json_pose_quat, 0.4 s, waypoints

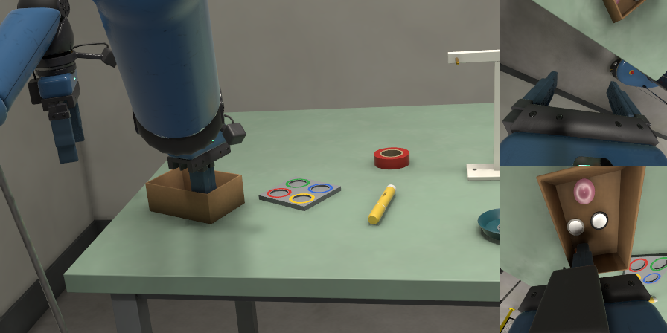R 598 18 21, 0 0 -100, 97 -25 0, 0. L 594 247 116, 2 -1 -100, -89 -46 -1, 94. Camera -401 -494 480, 86 37 -34, 36 -93 -10
{"right": {"position": [0.598, 0.018, 0.021], "rotation": [0.001, 0.790, 0.614, 0.002], "gripper": 0.000}, "left": {"position": [0.594, 0.247, 0.116], "rotation": [0.002, -0.855, 0.518, -0.008], "gripper": 0.094}}

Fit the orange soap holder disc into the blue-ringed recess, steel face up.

{"right": {"position": [0.601, 0.018, 0.019], "rotation": [0.000, 0.790, 0.613, 0.002]}}
